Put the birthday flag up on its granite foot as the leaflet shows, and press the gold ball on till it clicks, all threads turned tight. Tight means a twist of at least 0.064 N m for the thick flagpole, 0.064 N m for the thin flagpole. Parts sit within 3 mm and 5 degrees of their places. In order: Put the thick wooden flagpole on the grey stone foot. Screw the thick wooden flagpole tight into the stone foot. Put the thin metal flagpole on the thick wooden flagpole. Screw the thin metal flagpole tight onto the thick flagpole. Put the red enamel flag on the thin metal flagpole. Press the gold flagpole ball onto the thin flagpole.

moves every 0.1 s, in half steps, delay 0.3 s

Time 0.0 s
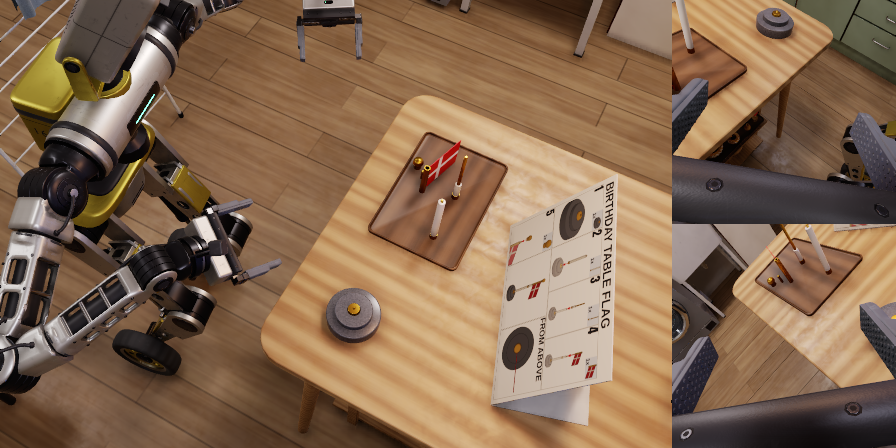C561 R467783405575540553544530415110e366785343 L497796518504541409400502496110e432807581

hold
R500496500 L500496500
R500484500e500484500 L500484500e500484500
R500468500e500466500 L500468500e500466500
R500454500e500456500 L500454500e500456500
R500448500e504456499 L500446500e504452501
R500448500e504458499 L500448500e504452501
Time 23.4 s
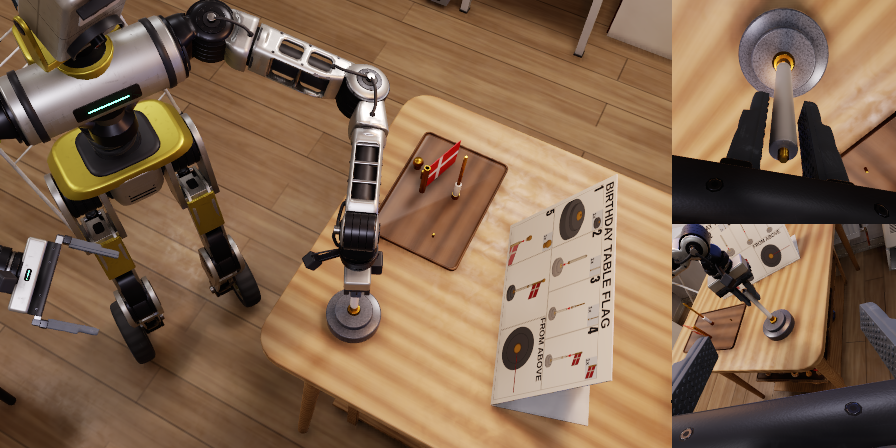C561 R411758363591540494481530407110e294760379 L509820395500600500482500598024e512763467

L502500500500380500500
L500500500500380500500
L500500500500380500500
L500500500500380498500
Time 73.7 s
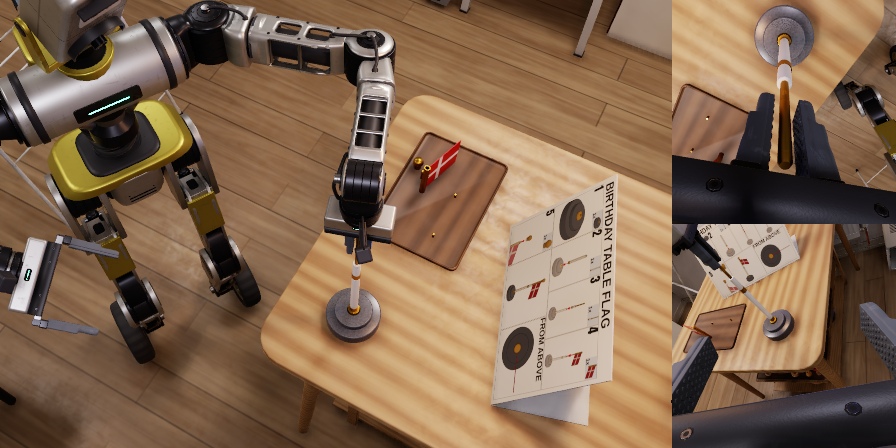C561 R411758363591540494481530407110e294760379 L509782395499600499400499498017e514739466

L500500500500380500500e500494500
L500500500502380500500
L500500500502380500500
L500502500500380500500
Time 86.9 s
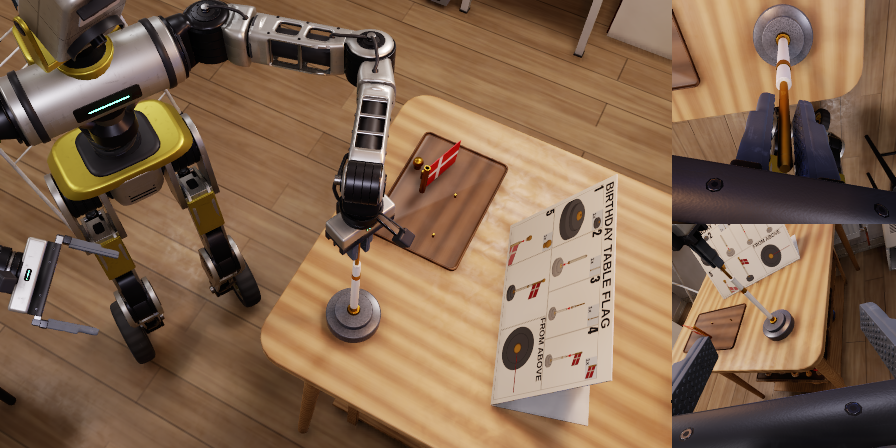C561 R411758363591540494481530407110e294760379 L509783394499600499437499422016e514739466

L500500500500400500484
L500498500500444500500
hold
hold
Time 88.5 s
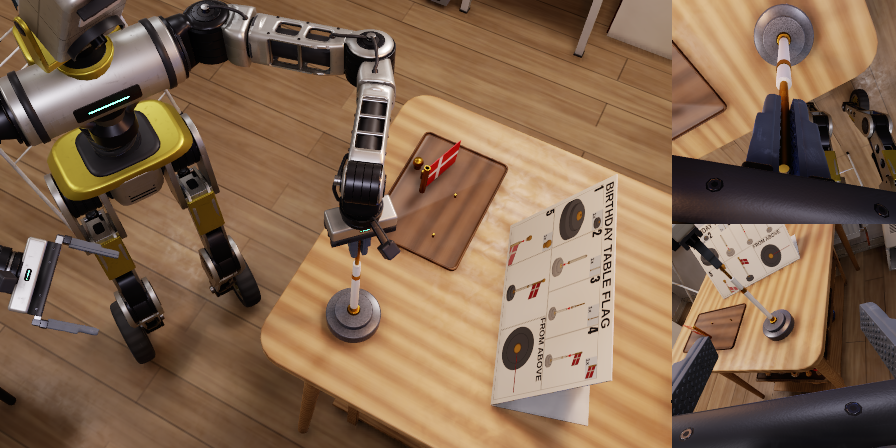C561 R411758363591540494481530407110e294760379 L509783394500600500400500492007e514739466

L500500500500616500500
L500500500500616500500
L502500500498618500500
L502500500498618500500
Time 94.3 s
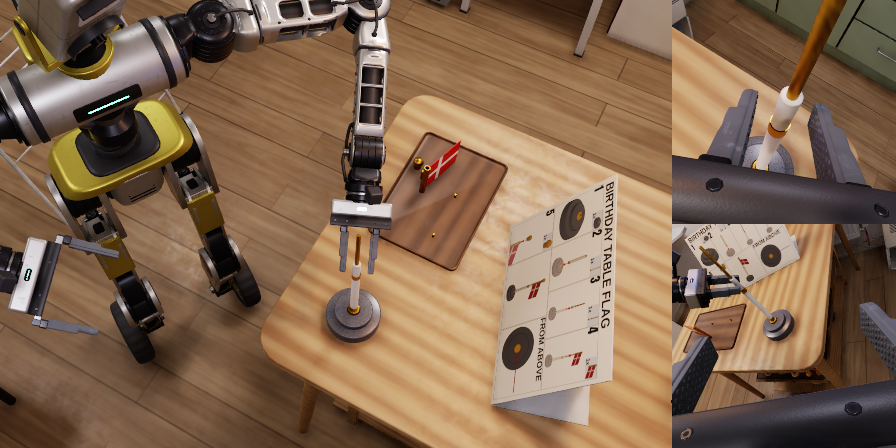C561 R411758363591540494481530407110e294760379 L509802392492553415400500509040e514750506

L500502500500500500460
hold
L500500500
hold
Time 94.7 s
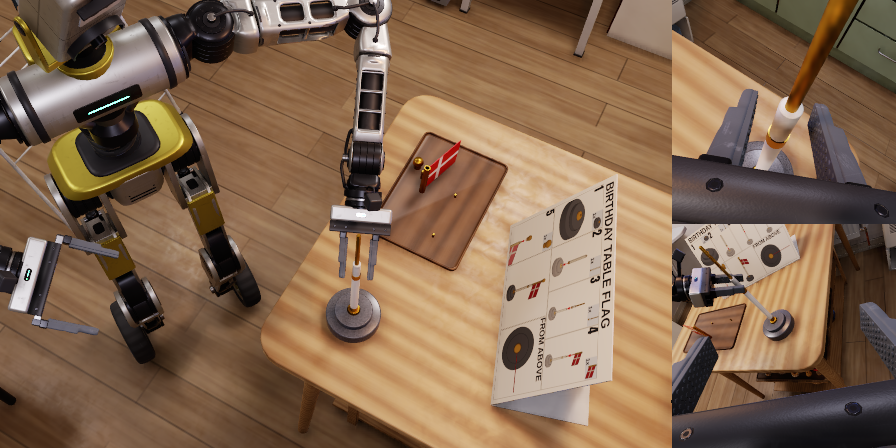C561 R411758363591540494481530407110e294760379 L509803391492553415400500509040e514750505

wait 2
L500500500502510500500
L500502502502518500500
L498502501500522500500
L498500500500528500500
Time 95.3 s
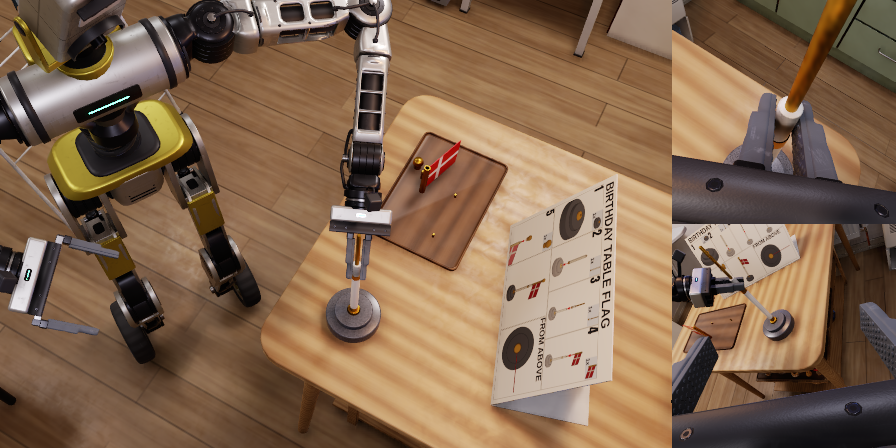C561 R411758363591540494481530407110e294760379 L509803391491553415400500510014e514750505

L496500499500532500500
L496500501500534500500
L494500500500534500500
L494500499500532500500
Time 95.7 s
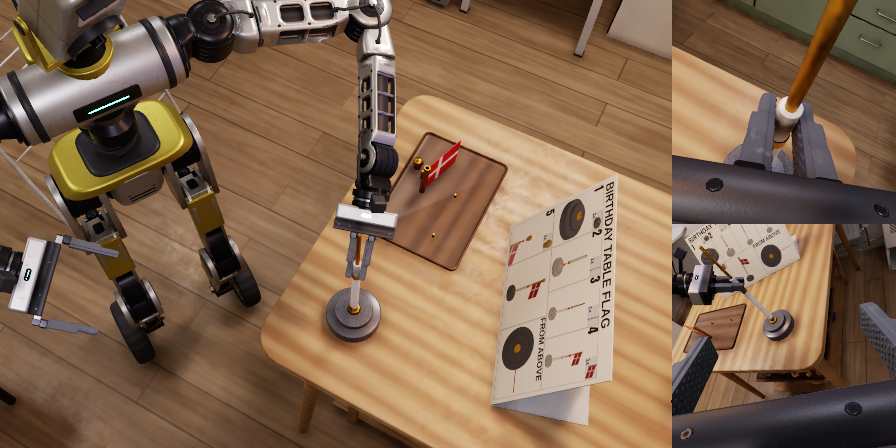C561 R411758363591540494481530407110e294760379 L508803391476553419404500528014e514753504

L496500501500528500500
L498500501500518500500
L498500500
hold
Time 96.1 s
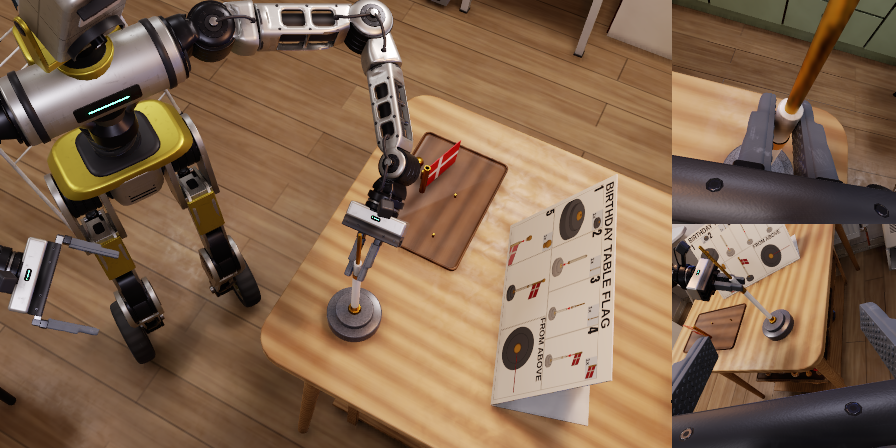C561 R411758363591540494481530407110e294760379 L507803391459553426413500549014e515756499

hold
L500500500500500502526
hold
hold
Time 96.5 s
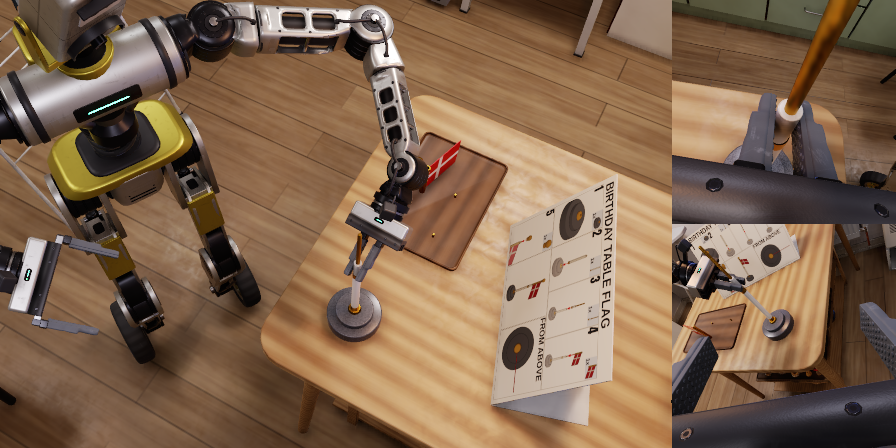C561 R411758363591540494481530407110e294760379 L507803391455553428415500553014e515756498

hold
L503498505
L515492524
L530484547502500500500
L545482569515492506500
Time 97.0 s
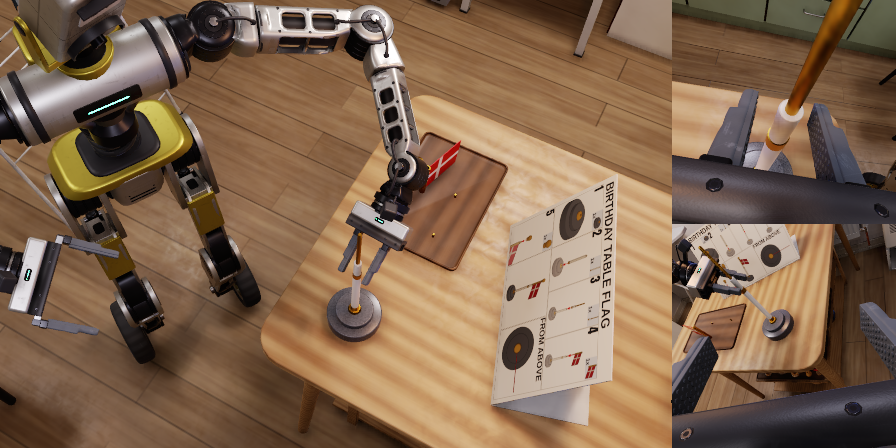C561 R411758363591540494481530407110e294760379 L507803391454553428415499553040e515756499

L548490580531482516500
L541506576551470525500
L535522566566458531500
L532528562573448529500
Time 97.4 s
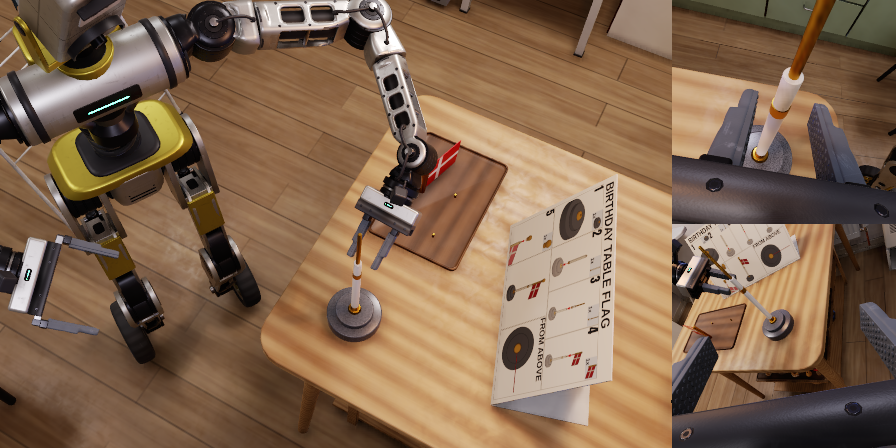C561 R411758363591540494481530407110e294760379 L514800402456557430413493549040e513751507

L530530561574440525500
L530526561571436520500
L530526563569432513500
L532526562566428508500
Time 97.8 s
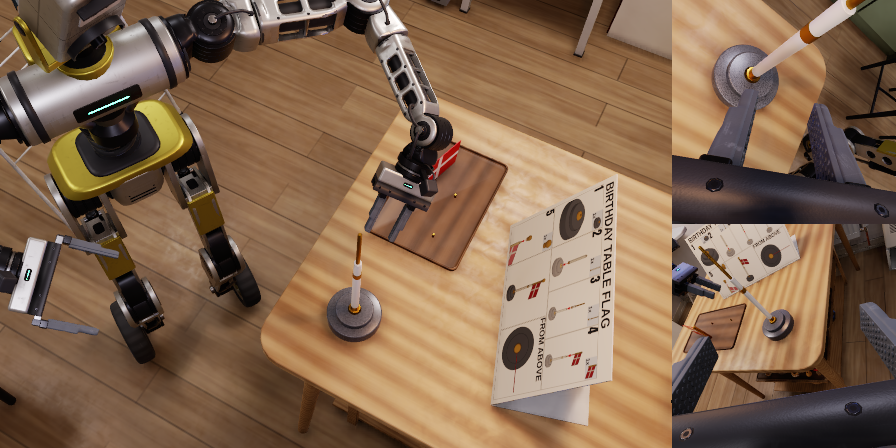C561 R411758363591540494481530407110e294760379 L522804417461577449409459508040e513748509

L532526562563426503500
L532524564561424497500
L532522564556422489500
L532522562552420482500
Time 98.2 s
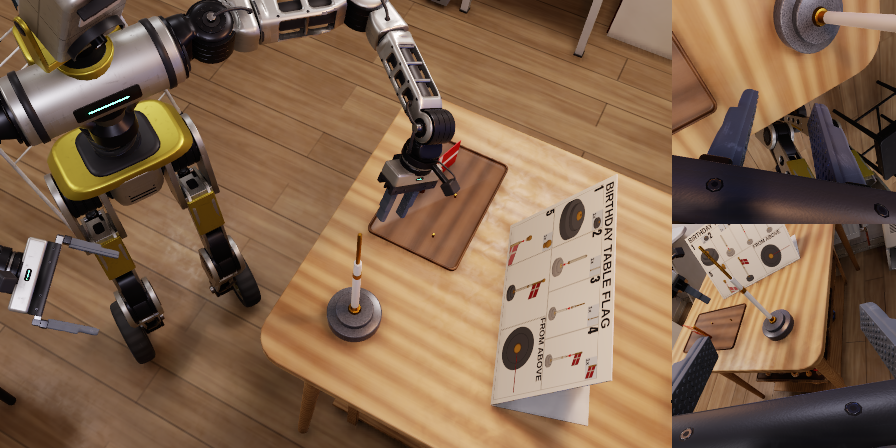C561 R411758363591540494481530407110e294760379 L528809430473593475426463444040e513748509

L532522562549420477500
L532520564547420470500
L534518564544420464500
L534518562537422458500
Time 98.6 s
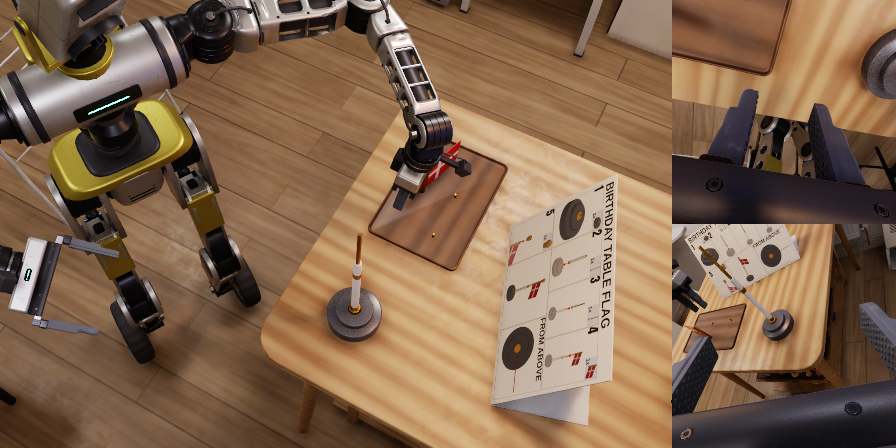C561 R411758363591540494481530407110e294760379 L535814444488599503471500404040e514748507

L534518562532424452500
L532516562530426446500
L532516562527428441500e503506486
L533520560522432435500
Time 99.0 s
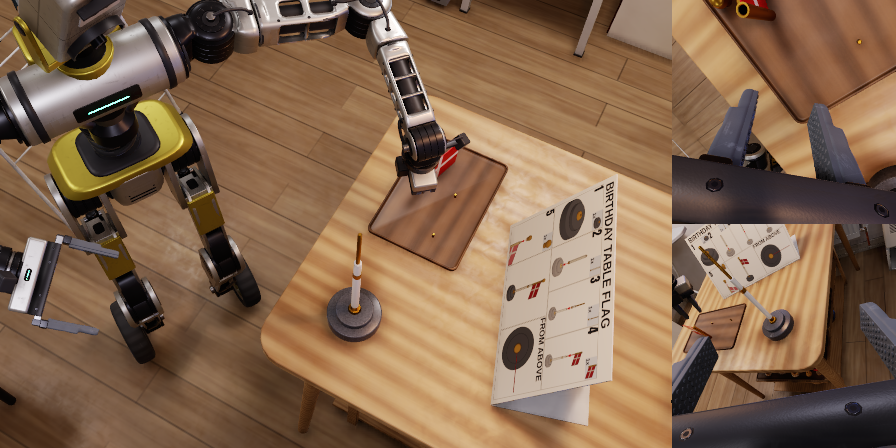C561 R411758363591540494481530407110e294760379 L542818457505595531531528409040e514749506

L532522555518440436500
L521532540512458451500
L511534523505476470500
L504522509501490486500
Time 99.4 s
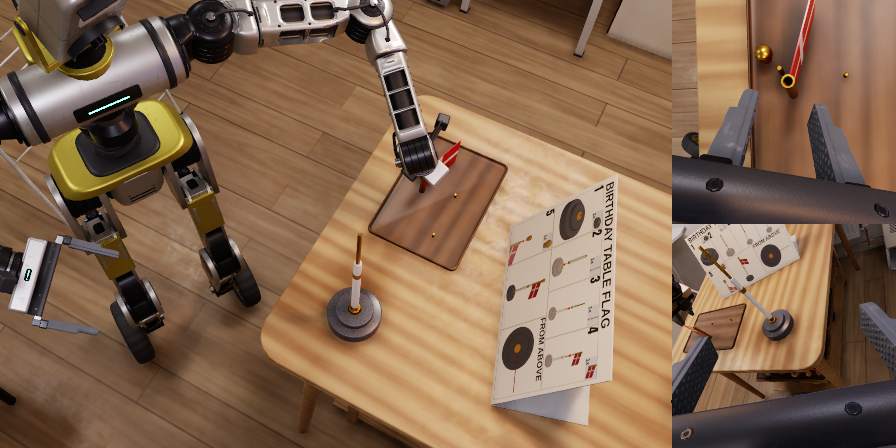C561 R411758363591540494481530407110e294760379 L549822470522580555581516444040e514752503

hold
hold
L500502500500502502494
L500518500
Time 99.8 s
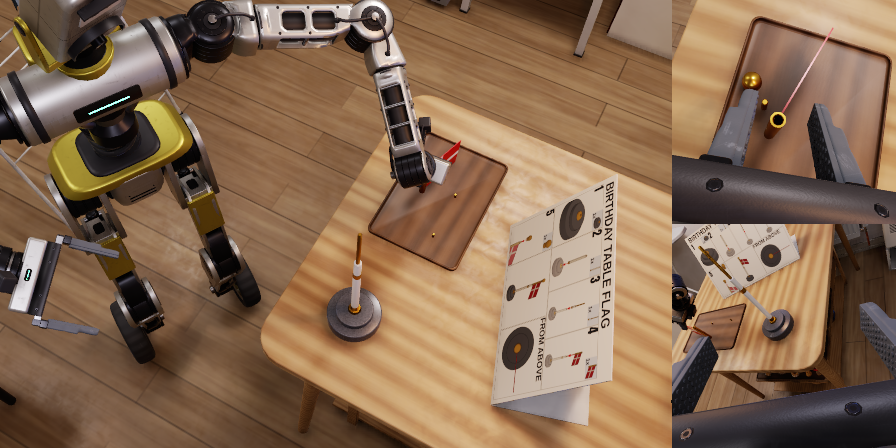C561 R411758363591540494481530407110e294760379 L551828475528573562591501458040e515754501

L500538502500502500500
L499550504
L500552502
L500546500
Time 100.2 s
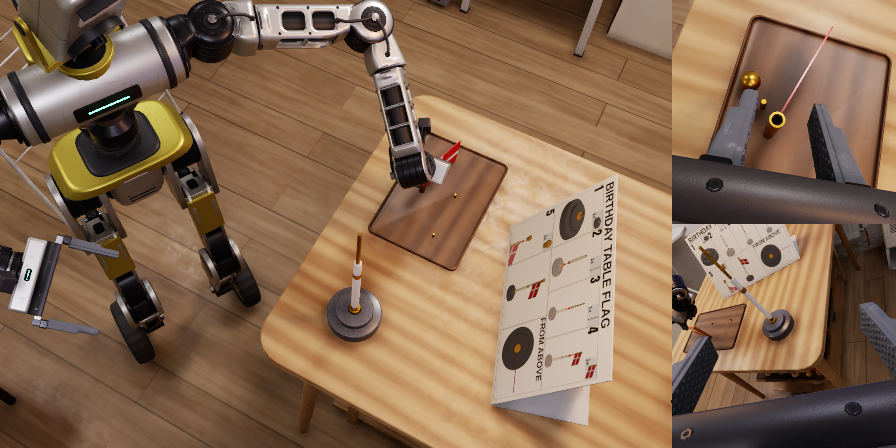C561 R411758363591540494481530407110e294760379 L551830475528573562591501458040e514755500

L500536498
L500520500
hold
hold
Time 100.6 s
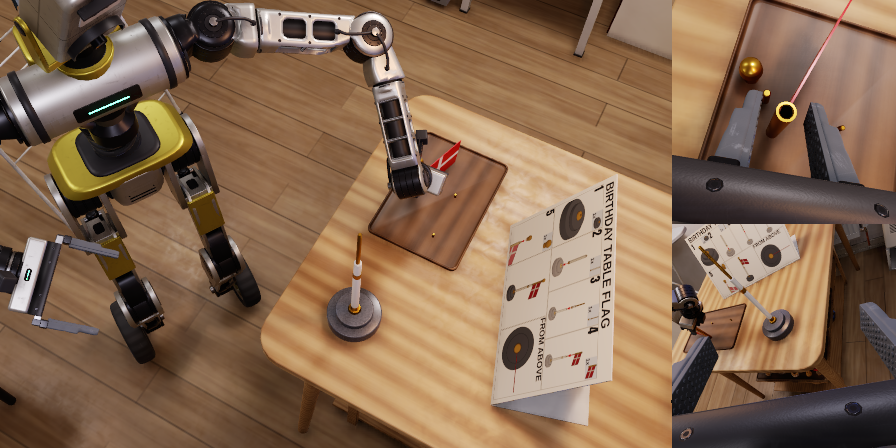C561 R411758363591540494481530407110e294760379 L551840475528573562590501457034e514760496

L500498500500500500466
hold
hold
hold
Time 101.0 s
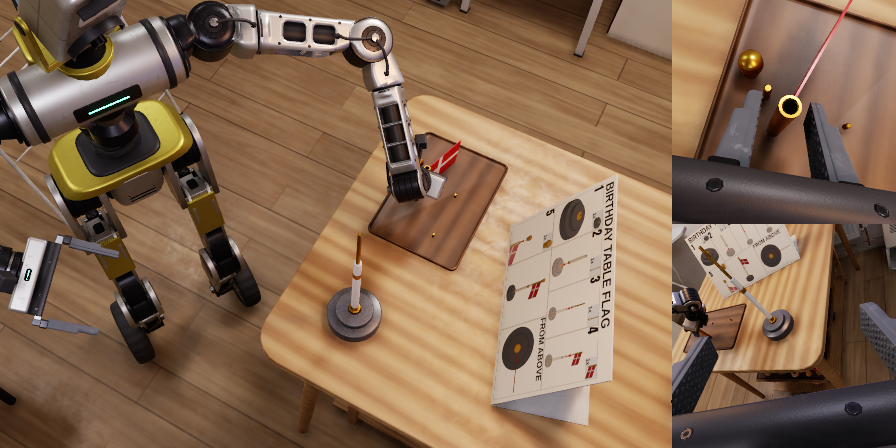C561 R411758363591540494481530407110e294760379 L551842475529573562590501457029e514760496

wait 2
L500474500
L500444498
L498420491499506506500
L497408481497516514500
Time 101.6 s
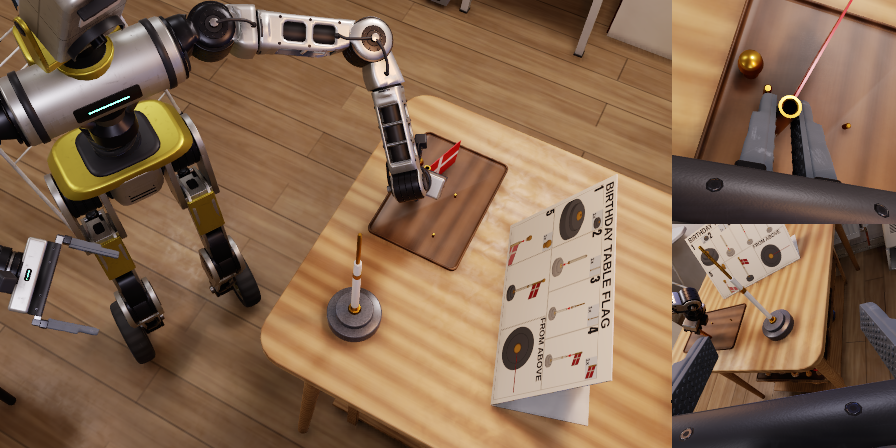C561 R411758363591540494481530407110e294760379 L551842475529573562590501457013e514759497

L491408463491532529500
L485414445488548540500
L482418434485560546500
L481422427483566545500
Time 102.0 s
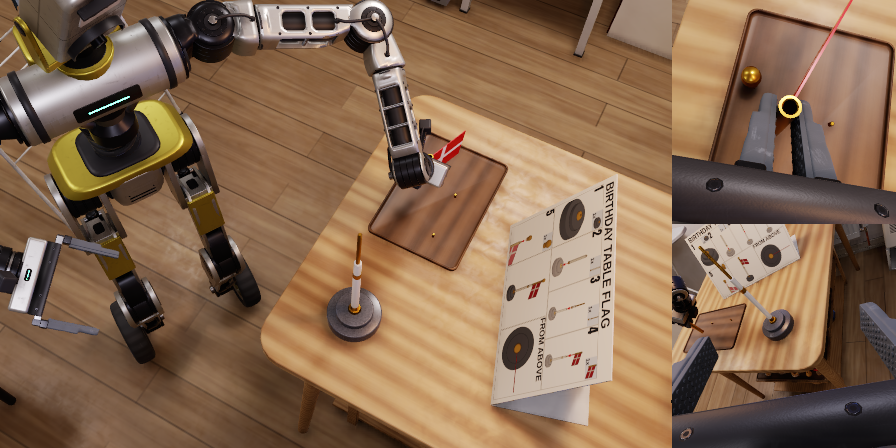C561 R411758363591540494481530407110e294760379 L551824472528577558586506449013e514752504

L482422425481572543500
L480422425478576538500
L480422425476578531500e503480497
L480420423475578527500e504480491
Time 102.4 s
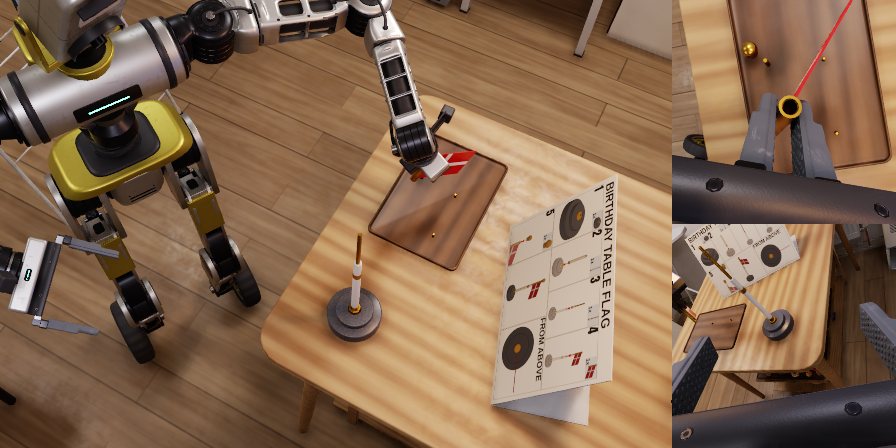C561 R411758363591540494481530407110e294760379 L547807458522591536550521416013e514747507

L478420422474580522500e505484487
L478420422471580517500e504488484
L476420424468580511500e501488486
L474420423466580506500
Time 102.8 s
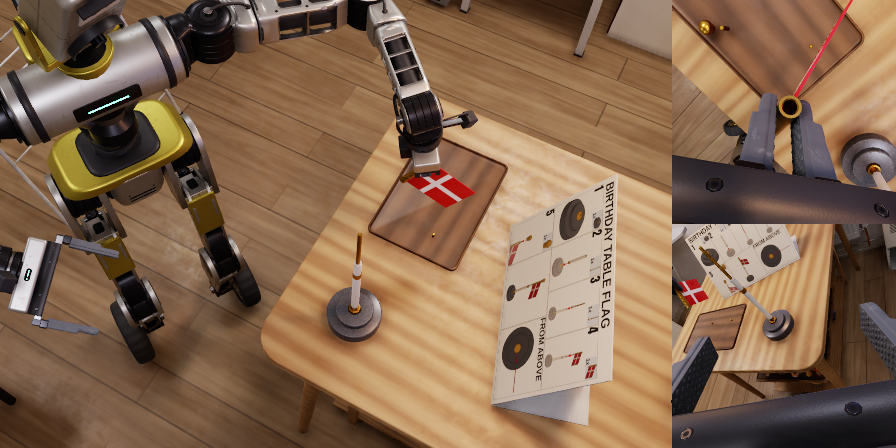C561 R411758363591540494481530407110e294760379 L542790442513599508492509401013e514743505

L472420423463582499500
L468420422462580495500
L464420423460578488500
L457422423457578483500
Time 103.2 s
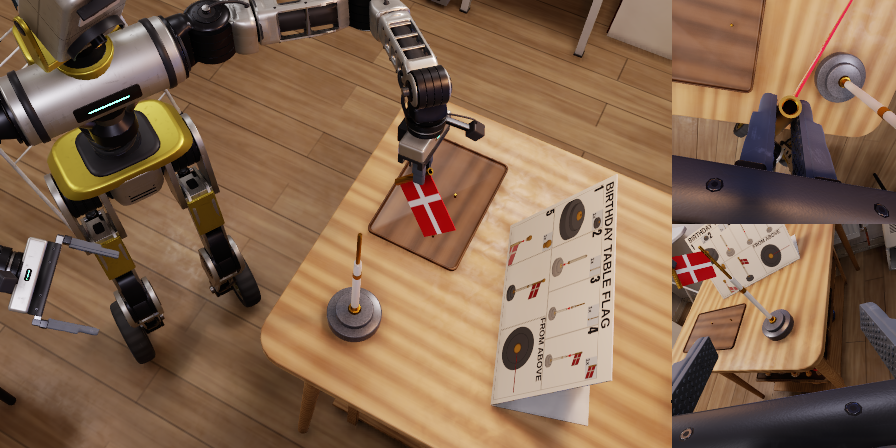C561 R411758363591540494481530407110e294760379 L537772425502598480438486423013e515741501

L449428425454574478500
L440436427454570476500
L434448428455562472500
L435462430459552473500
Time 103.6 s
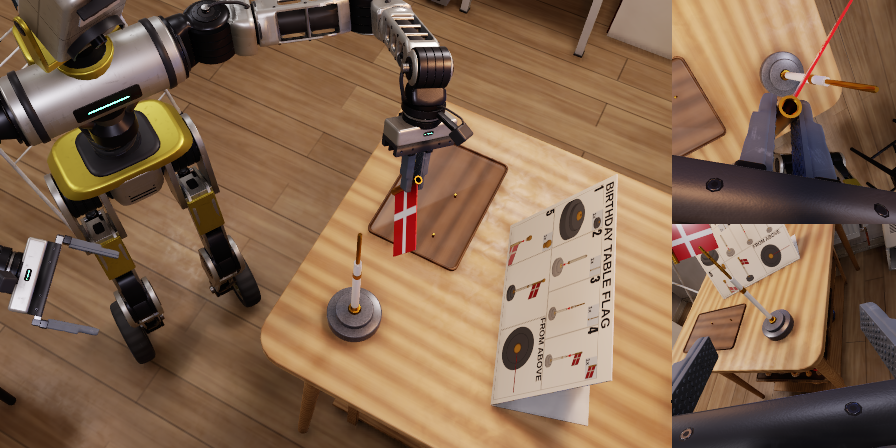C561 R411758363591540494481530407110e294760379 L529756409492588453405478477013e516739496

L450484444471534483500
L469504459485516492500
L487508478e500498494
hold
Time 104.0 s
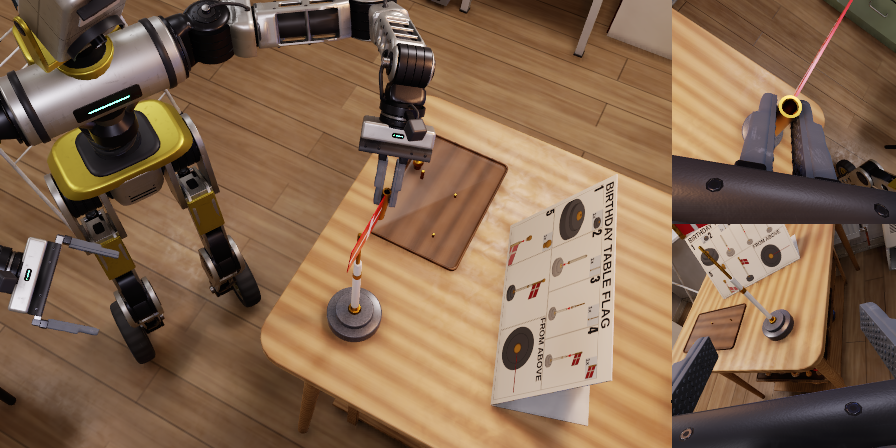C561 R411758363591540494481530407110e294760379 L515746394483573434403497522013e517741492

L500498502500500500500
hold
L500502502
L489510510
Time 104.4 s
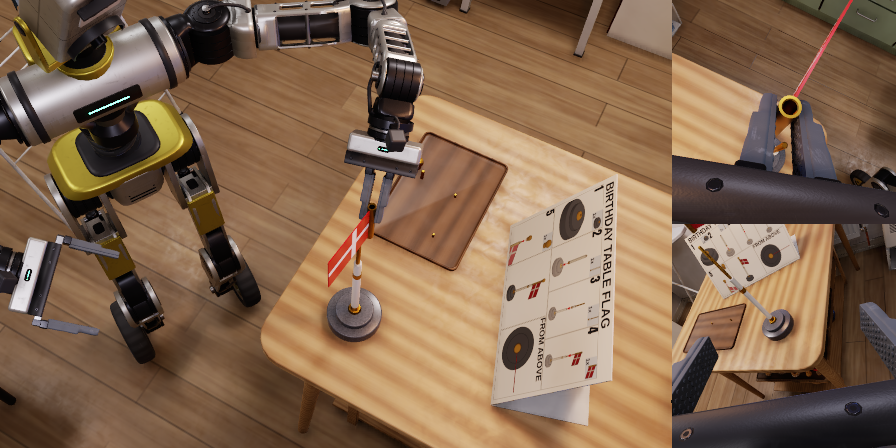C561 R411758363591540494481530407110e294760379 L513747390482571432403500526013e517740491

L481516520
L483516520
L488516514
L495516505
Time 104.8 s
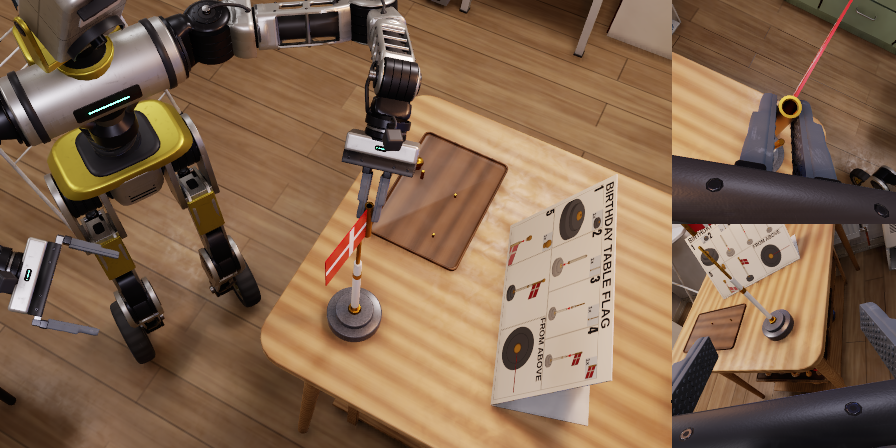C561 R411758363591540494481530407110e294760379 L511748392482571432403500526013e516741494

L500516500
L500512500
L500510500
L500510500
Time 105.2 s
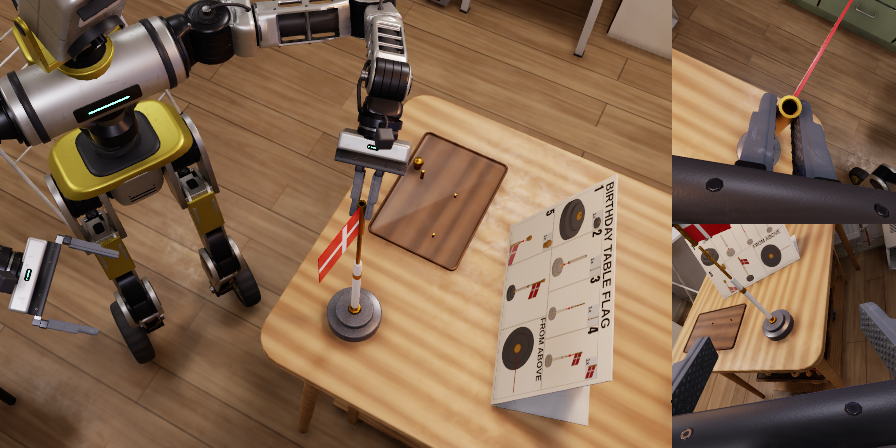C561 R411758363591540494481530407110e294760379 L509752393482571432403500526013e516742497

L500510500
hold
hold
hold
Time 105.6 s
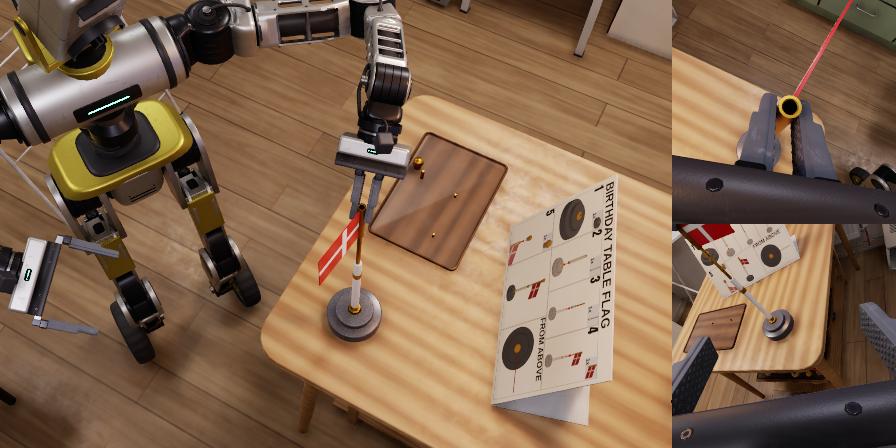C561 R411758363591540494481530407110e294760379 L509754393482571432403500526013e516743498

L500524500
L500548500
L500562500
L500562500
L500564500
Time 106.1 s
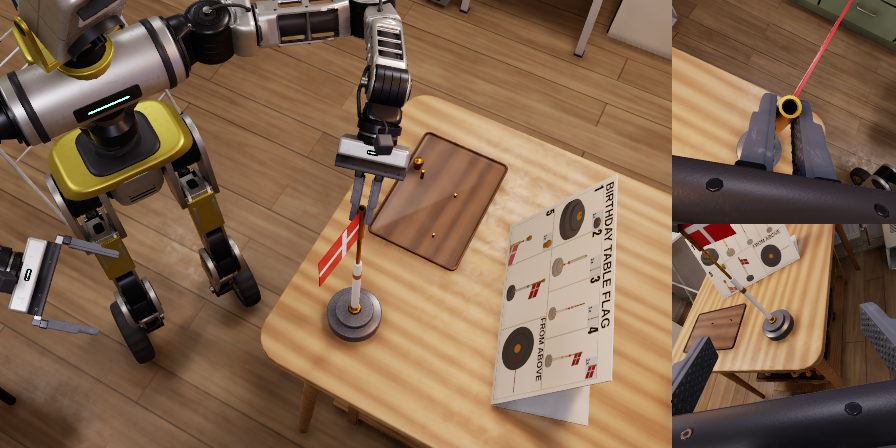C561 R411758363591540494481530407110e294760379 L509758393482571432403500526013e516744499

L500562502
L500552502
L500540500
L500528500
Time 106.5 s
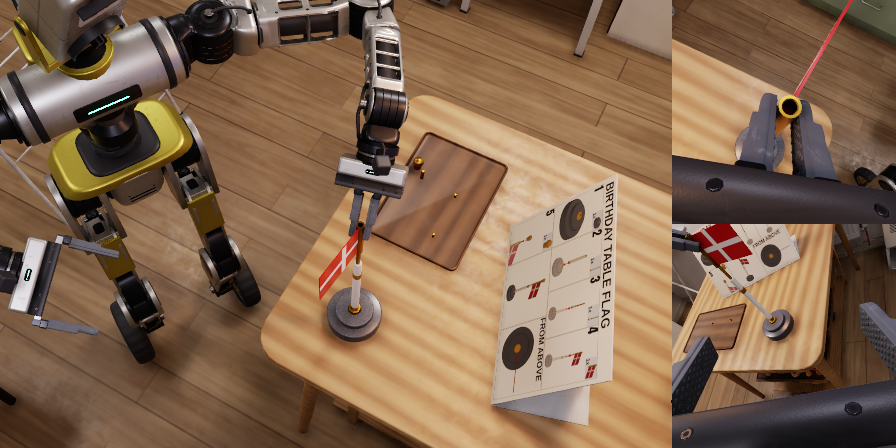C561 R411758363591540494481530407110e294760379 L509771393481571432404500526013e515747502

L500518500
L500508500
hold
hold
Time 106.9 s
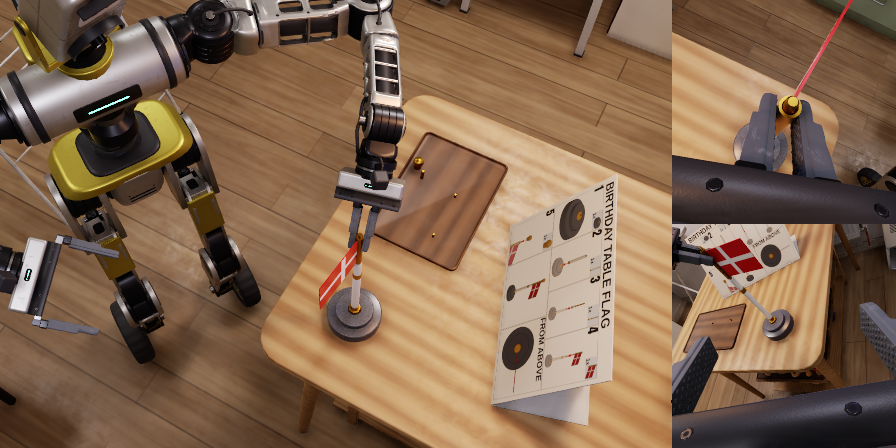C561 R411758363591540494481530407110e294760379 L509779393482571432404500526013e515748503

L500504500500500500522
hold
hold
L500498500
L501484504
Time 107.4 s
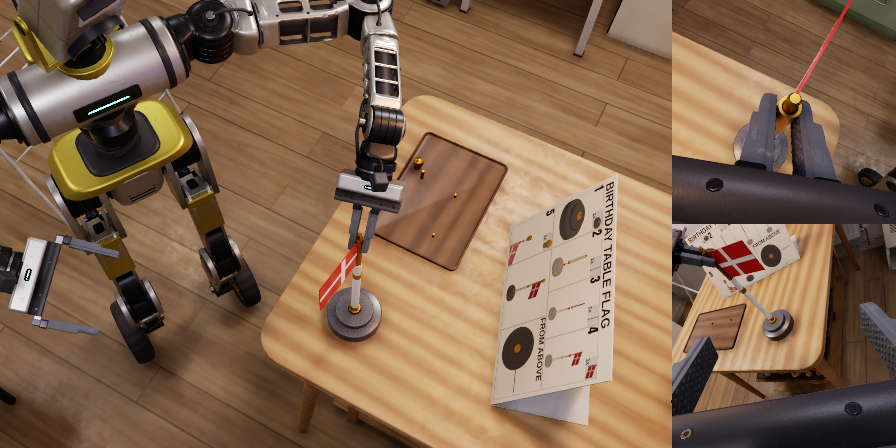C561 R411758363591540494481530407110e294760379 L509780393482571432403500526033e515748503

L503458511
L512442526502498492517
L526446546503496480500
L541476560505492464500
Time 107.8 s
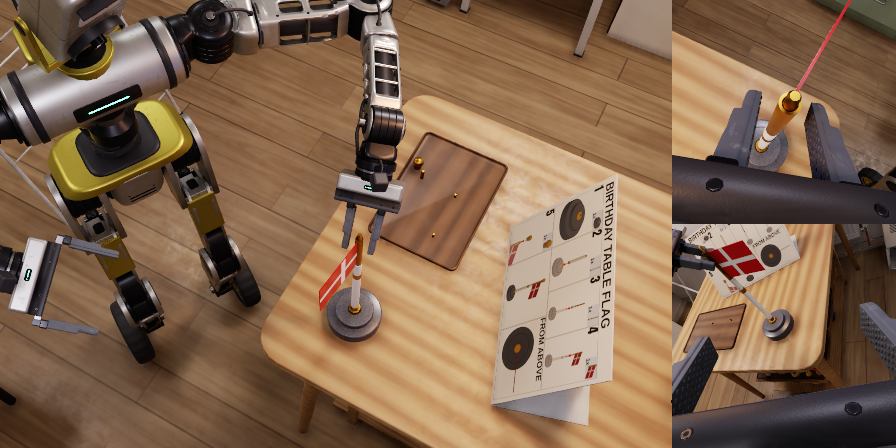C561 R411758363591540494481530407110e294760379 L509778394482571432403500526035e515747503

L553522567508488451500
L561554571512486443500
L562564573515486442500
L562562575514486444500
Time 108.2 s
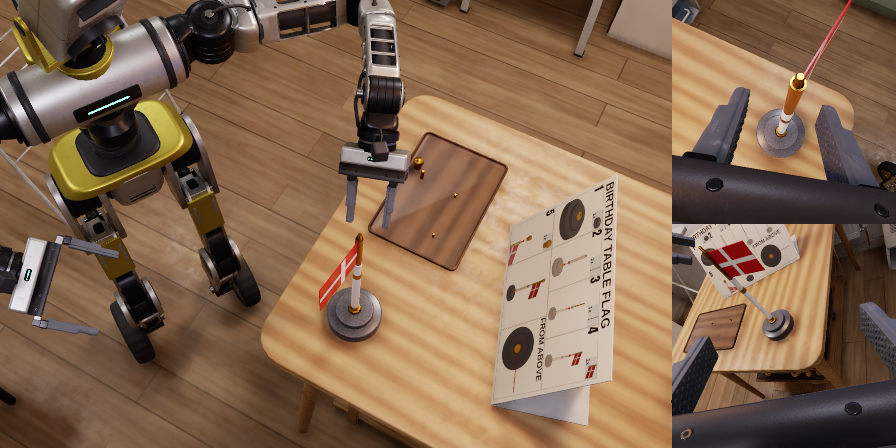C561 R411758363591540494481530407110e294760379 L516770404499574433404518522052e512744513

L561562579516486444500
L558562580516484451500
L554560581512482460500
L549562584509480471500e480490532
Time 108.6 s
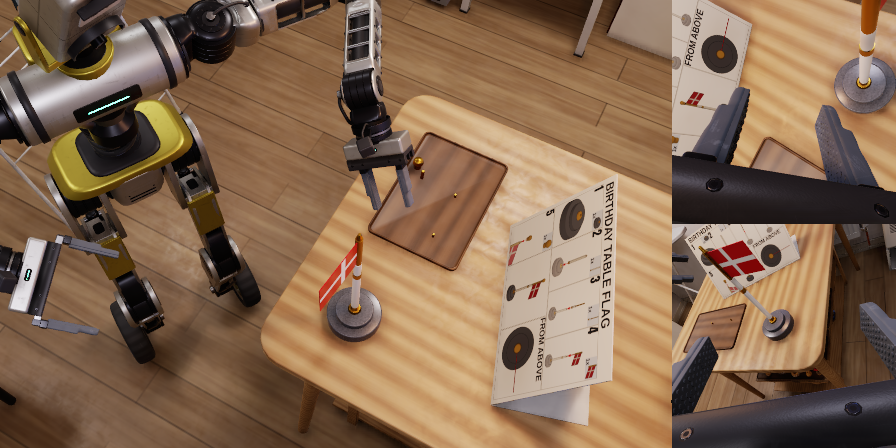C561 R411758363591540494481530407110e294760379 L529783420537573443418554516052e506741525

L544564587506480485500
L540566588501480496500
L533570591496478509500
L526568585491478520500
